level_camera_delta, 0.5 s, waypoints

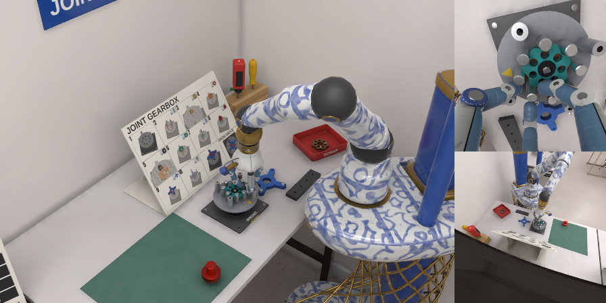R 55 1056 1172, 0 100 6, -18 -6 98, 23, tips 0 -20 147, 17 9 147, -17 10 147. Base. Camera 1148, 0 62 78, 100 0 0

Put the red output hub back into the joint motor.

R490470470499488499515t500492500i506504500m493504500 B500500500
